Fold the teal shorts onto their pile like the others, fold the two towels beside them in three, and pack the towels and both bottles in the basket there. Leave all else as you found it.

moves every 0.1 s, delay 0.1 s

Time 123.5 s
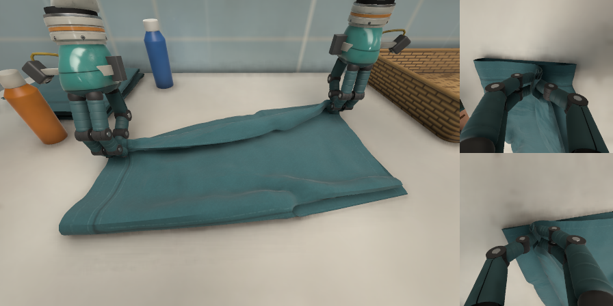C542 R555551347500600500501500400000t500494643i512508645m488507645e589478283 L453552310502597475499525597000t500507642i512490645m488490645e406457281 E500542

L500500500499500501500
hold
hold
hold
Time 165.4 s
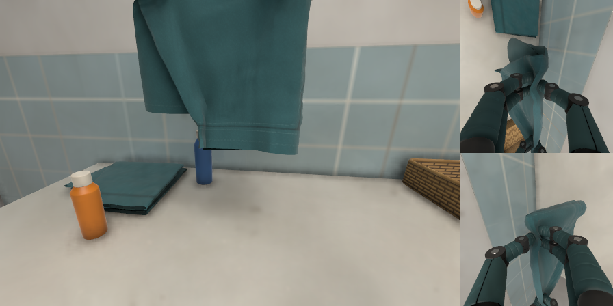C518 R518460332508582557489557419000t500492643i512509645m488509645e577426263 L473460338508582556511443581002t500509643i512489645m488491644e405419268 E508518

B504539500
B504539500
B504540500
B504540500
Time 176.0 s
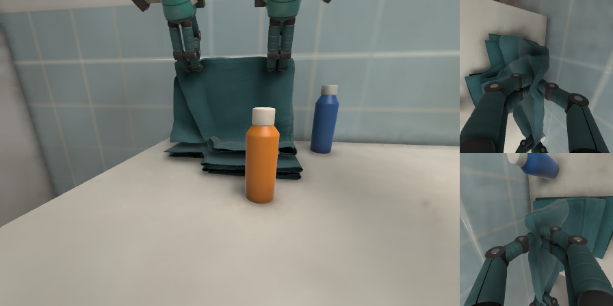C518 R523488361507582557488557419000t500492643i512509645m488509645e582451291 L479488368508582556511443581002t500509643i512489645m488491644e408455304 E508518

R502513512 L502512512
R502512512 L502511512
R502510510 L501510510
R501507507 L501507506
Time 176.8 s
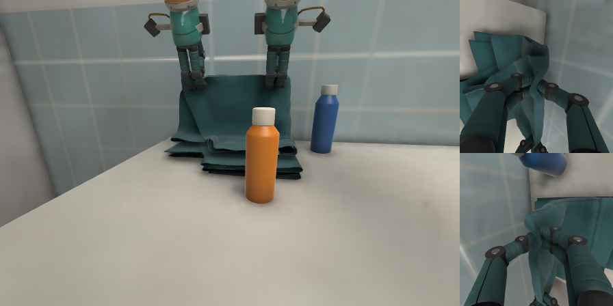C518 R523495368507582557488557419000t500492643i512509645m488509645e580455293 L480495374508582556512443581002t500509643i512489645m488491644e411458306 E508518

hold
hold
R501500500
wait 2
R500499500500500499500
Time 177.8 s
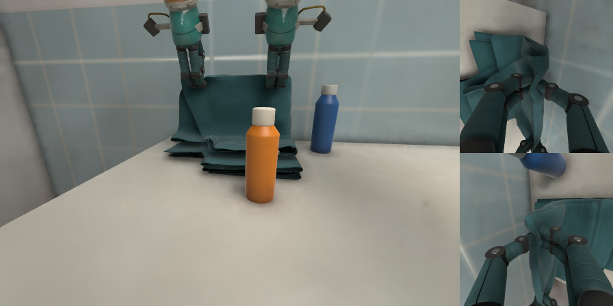C518 R524494367508582557488557419000t500492643i512509645m488509645e580455292 L479494374508582556511443581002t500509643i512489645m488491644e411458306 E508518

R498489490 L499489490
R498488488 L498488488
R498487488 L497488487
R498487487 L498488487
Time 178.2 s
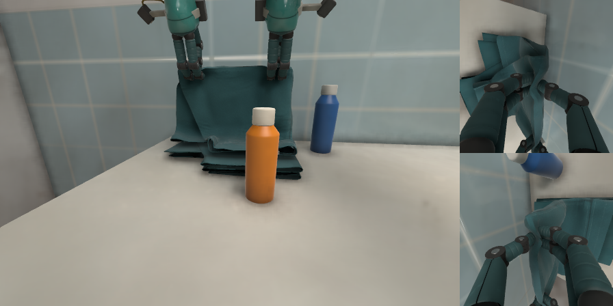C518 R523489363508582557488558419000t500492643i512509645m488509645e582452292 L479489369508582557511443581002t500509643i512489645m488491644e408456305 E508518

R498487487 L498488487
R498488488 L498488488
R498488488 L498488488
R498487487499500500500 L498488487
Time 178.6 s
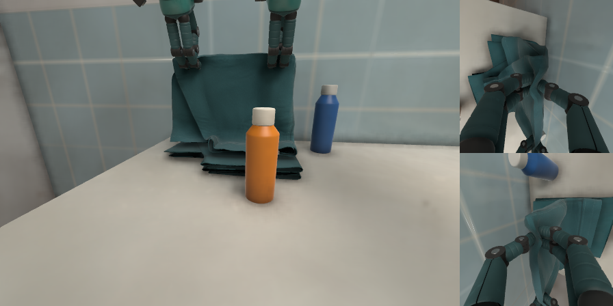C518 R522484357508582557489558419000t500492643i512509645m488509645e583449291 L478484363508582557511443581002t500509643i512489645m488491644e407453303 E508518

R498487487 L498488487
R498487487 L498487487
R498486487 L498485487
R498485487 L498485487e496489496
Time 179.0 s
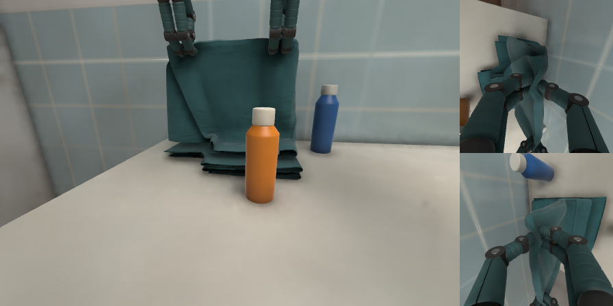C518 R521478351508582556489557419000t500492643i512509645m488509645e583445290 L477478357508582557511443581002t500509643i512489645m488491644e405450302 E508518

R498485487 L498486487
R498487487 L498487487
R498489486 L497489487
R498491486 L498492485
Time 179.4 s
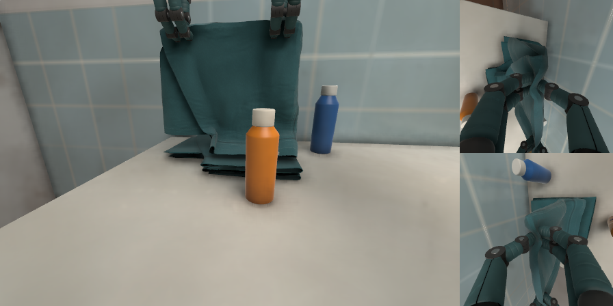C518 R521472345508582557489557419000t500492643i512509645m488509645e584442288 L476473352508582557511443581002t500509643i512489645m488491644e403447300 E508518

R497496484 L498496483
R498501485 L498501486
R499505490 L498505491
R500510498 L499510498
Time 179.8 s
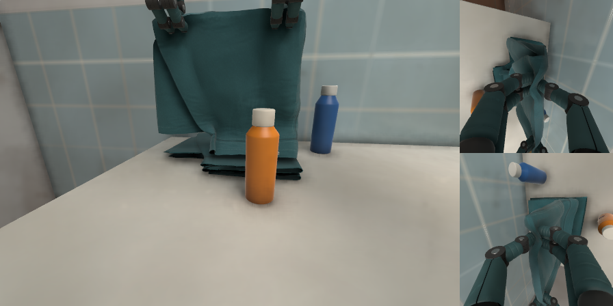C518 R520472340508582557489557419000t500492643i512509645m488509645e585442288 L476473346508582557511443581002t500509643i512489645m488491644e401446299 E508518

R501514506 L501514505
R501516510 L502516510
R502515511 L502515511
R502513511 L501513511
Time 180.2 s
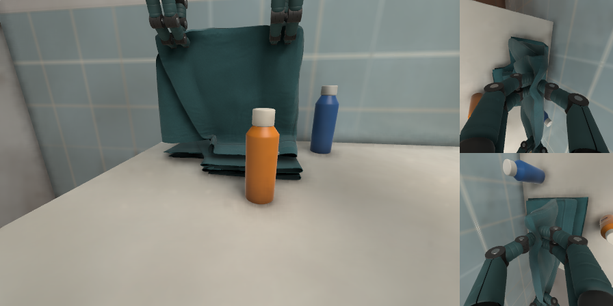C518 R520479343508582556489557419000t500492643i512509645m488509645e585446289 L476479349508582556511443581002t500509643i512489645m488491644e402449300 E508518

R502512512 L501512512
R502512513 L502512513
R502512513 L502511513
R502512512 L502512513
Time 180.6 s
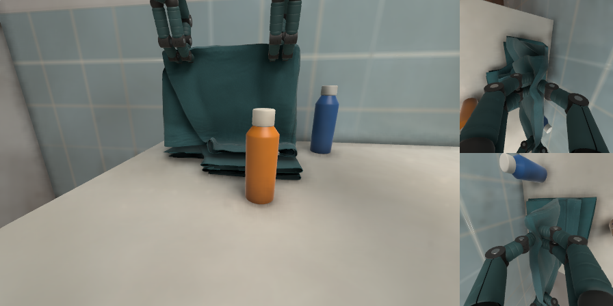C518 R521484349508582556489557419000t500492643i512509645m488509645e585449290 L477484355508582556512443581002t500509643i512489645m488491644e403453301 E508518

R502512513 L502511513
R502512513 L502511513
R502512512 L502512512
R503512512 L502512512
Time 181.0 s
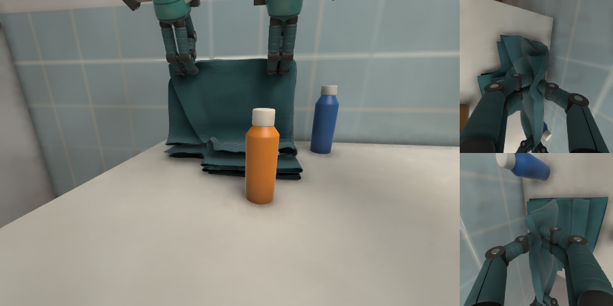C518 R522489354508582556489557419000t500492643i512509645m488509645e584451291 L477489360508582556512443581002t500509643i512489645m488491644e404455302 E508518

R502512512 L502512512
R502510511500499499500 L501510512e503502502
R501508509 L501508509
R501505505 L500504505
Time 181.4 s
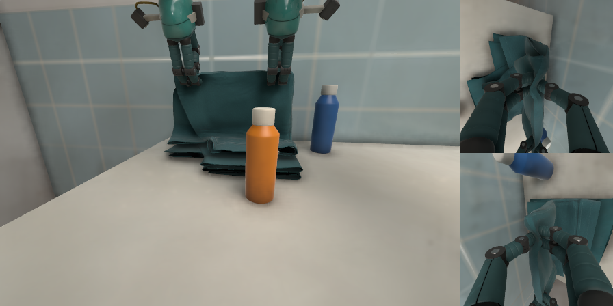C518 R523493359508582556490557418000t500492643i512509645m488509645e583454291 L478494365508582556512443581002t500509643i512489645m488491644e406457304 E508518

hold
L500501500
hold
hold
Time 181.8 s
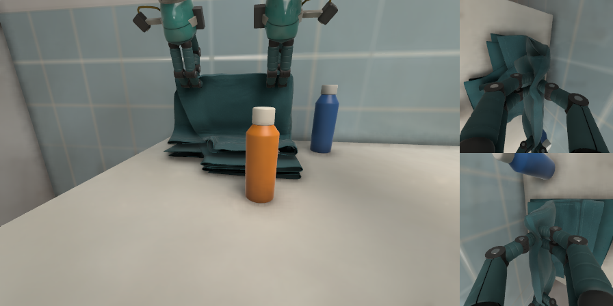C518 R523494360508582556490557418000t500492643i512509645m488509645e583455292 L478494366508582557512443581002t500509643i512489645m488491644e406457304 E508518

hold
hold
R499499500
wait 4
R500496497 L500495497501500500500
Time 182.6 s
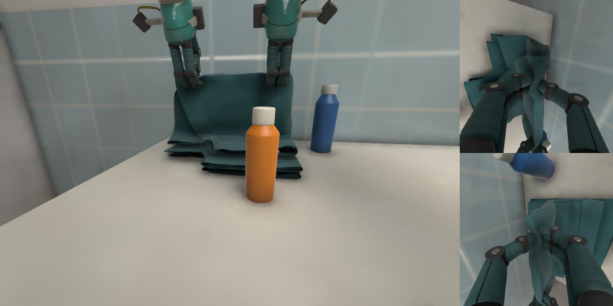C518 R522494360508582556490557418000t500492643i512509645m488509645e582455292 L478494366508582557512443581002t500509643i512489645m488491644e406457304 E508518

R500491494 L499490494
R499485491501501501500 L499484491
R499481488 L498481488
R498480487 L498480487
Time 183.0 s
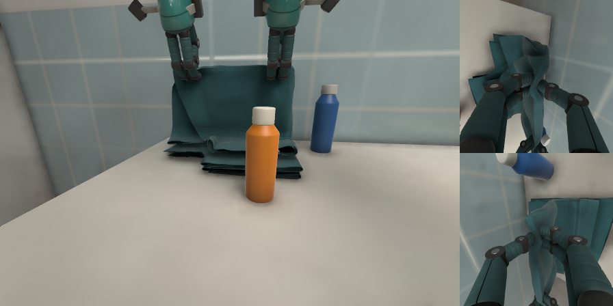C518 R522488356508582557489558419000t500492643i512509645m488509645e584452291 L478488362508582557512442581002t500509643i512489645m488491644e405454303 E508518

R498480488 L498480487
R498480488 L498480488
R499480488 L498480488
R499480487 L498479488
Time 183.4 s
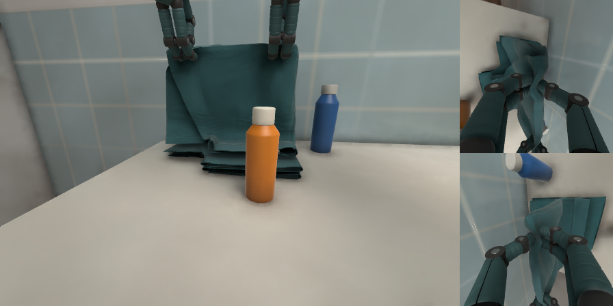C518 R522480350508582557489558419000t500492643i512509645m488509645e584447290 L477480357508581557512442581002t500509643i512489645m488491644e404450302 E508518

R498479487500500501500e501485496 L498479488
R498479488 L498479488
R498479488 L498480487
R498481487 L498481487
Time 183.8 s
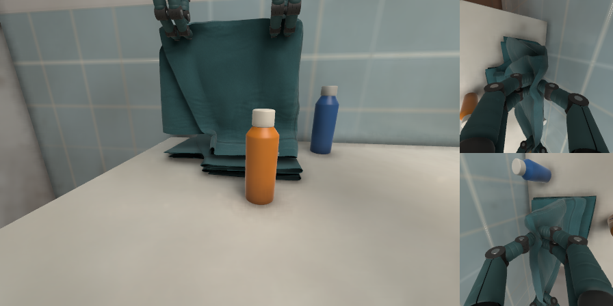C518 R521472345507582557488557419000t500492643i512509645m488509645e584442288 L476471351508582557511442581002t500509643i512489645m488491644e403446300 E508518

R498480487 L498480486
R498481485 L498481485
R498483485 L498483485
R498486487e500488495 L498487487
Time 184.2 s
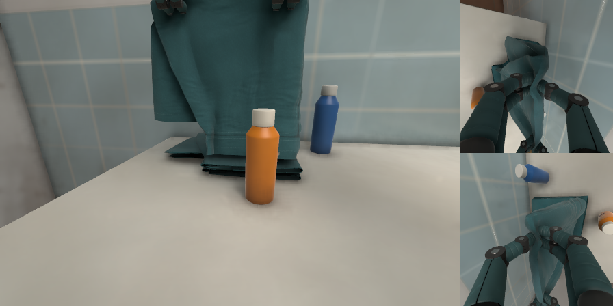C518 R520464340508582557488558419000t500492643i512509645m488509645e584439287 L476464346508581557512442581002t500509643i512489645m488491644e403443299 E508518

R498490490e500488495 L498491491e500494497
R499495495e500493497 L499495495e499495497
hold
hold
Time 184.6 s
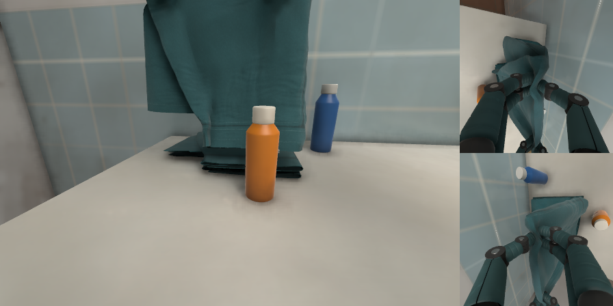C518 R519460336508582557488557419000t500492643i512509645m488509645e584434286 L475460343508582557511442581002t500509643i512489645m488491644e403439298 E508518

L500500500
hold
hold
hold
